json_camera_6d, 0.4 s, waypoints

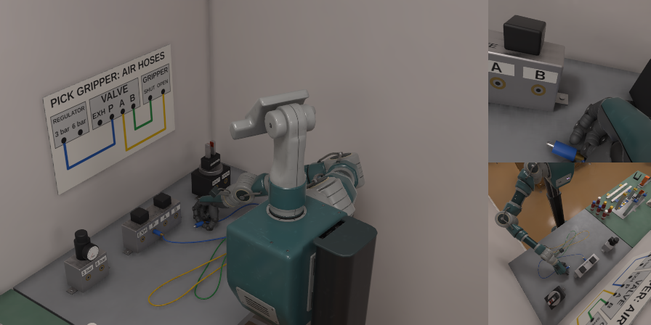R -136 200 2113, -35 89 29, -61 -45 65, 10, tips 18 29 105, 18 65 107, 6 44 74, -10 40 66, -22 39 59. Base. Camera 1224, 0 -87 -50
{"arm": {"position": [-0.136, 0.200, 2.113], "rotation": [-0.709, -0.054, -0.703, -0.609, -0.454, 0.650], "gripper": 0.010, "thumb": [0.018, 0.029, 0.105], "index": [0.018, 0.065, 0.107], "middle": [0.006, 0.044, 0.074], "ring": [-0.010, 0.040, 0.066], "little": [-0.022, 0.039, 0.059]}, "base": [0.000, 0.000, 0.000]}

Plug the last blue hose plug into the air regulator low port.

{"arm": {"position": [-0.136, 0.204, 2.114], "rotation": [-0.709, -0.052, -0.703, -0.610, -0.454, 0.649], "gripper": 0.000, "thumb": [0.018, 0.034, 0.104], "index": [0.018, 0.059, 0.105], "middle": [0.006, 0.044, 0.072], "ring": [-0.010, 0.040, 0.064], "little": [-0.020, 0.039, 0.057]}, "base": [0.000, 0.000, 0.000]}
